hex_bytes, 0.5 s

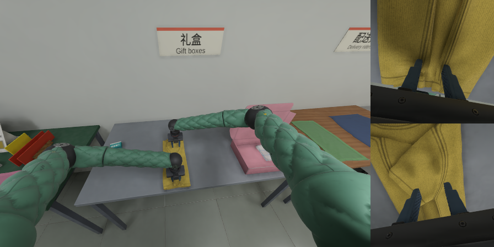R -73 752 657, 0 100 0, 99 0 14, 42. L -59 800 408, 0 100 0, 99 0 14, 36. Base. Camera 818, 0 63 78, 100 0 0

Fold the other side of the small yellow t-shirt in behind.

8008008008008008009E37E5807827800800800AC5800800800
